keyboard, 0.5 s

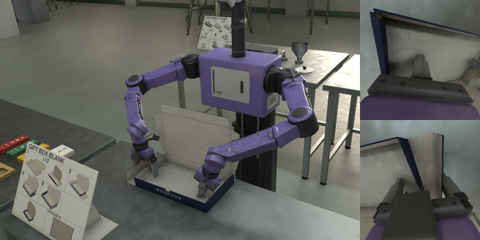R -224 957 1452, 8 99 -6, -81 10 57, 94. L 9 961 1271, -32 93 21, -76 -38 53, 0. Base. Camera 1776, -3 44 90, 100 8 0

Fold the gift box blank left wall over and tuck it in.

R> d2 r8 s1 k2 l3 B 0 0 -0.1
